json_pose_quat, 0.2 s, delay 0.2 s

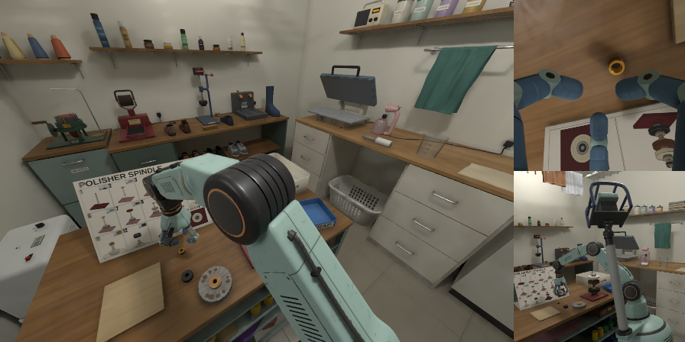R 523 186 71, -1 -1 -100, 79 62 -1, 34, tips 0 -25 132, 21 13 133, -22 12 132. Base. Camera 57 164 613, 72 -44 -54, -52 -85 0
{"arm": {"position": [0.523, 0.186, 0.071], "rotation": [0.000, -0.436, -0.900, 0.005], "gripper": 0.034, "thumb": [0.000, -0.025, 0.132], "index": [0.021, 0.013, 0.133], "middle": [-0.022, 0.012, 0.132]}, "base": [0.000, 0.000, 0.000]}

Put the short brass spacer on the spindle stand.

{"arm": {"position": [0.532, 0.206, 0.044], "rotation": [-0.001, -0.425, -0.905, 0.000], "thumb": [0.000, -0.025, 0.133]}}
